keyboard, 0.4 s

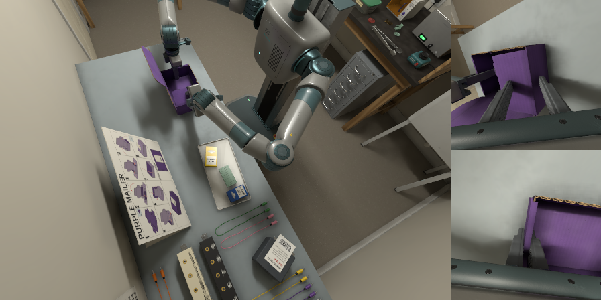R -168 946 813, -1 100 0, 42 0 -91, 9. L -76 879 616, -27 79 55, 32 61 -72, 57. Base. Camera 960, 10 92 38, 99 -11 0

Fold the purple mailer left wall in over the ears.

R> x1 L> a2 f8 w6 k11 l7
